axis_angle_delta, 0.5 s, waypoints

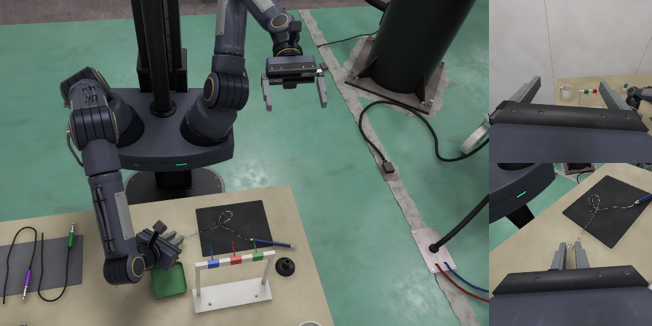R 456 52 30, -62 45 -64, 59 81 0, 15. L 328 332 412, 100 0 -9, -1 -100 -8, 110. Camera 954 116 1054, -58 11 -80, 8 99 8

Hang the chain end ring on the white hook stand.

right position: -0.6 0.3 -1.7; rotation: -0.08 0.01 -1.00 5.0
left position: 0.0 0.0 0.0; rotation: 0.54 -0.84 0.05 0.1
